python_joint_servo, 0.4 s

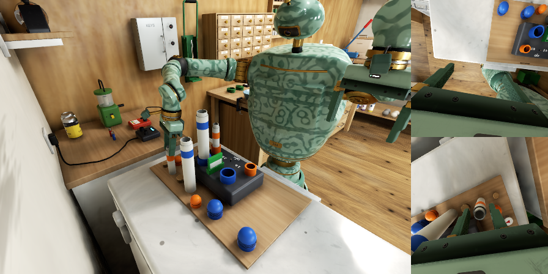R joints 111 40 -104 93 117 -95 101, 572 -228 119, 17 -6 -98, -35 -94 -1, 43. L joints 139 59 -99 111 160 -126 83, 423 278 311, 9 -3 -100, -27 -96 1, 110. Torso joints 284. Camera 940 298 516, -64 -59 -49, -67 74 -4
right.servo_j([1.936, 0.697, -1.819, 1.615, 2.044, -1.657, 1.769])
right.gripper.move(0.043)
left.servo_j([2.430, 1.027, -1.730, 1.945, 2.791, -2.205, 1.452])
left.gripper.move(0.110)
torso.move(0.284)

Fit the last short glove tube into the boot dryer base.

right.servo_j([1.888, 0.700, -1.824, 1.621, 1.983, -1.611, 1.764])
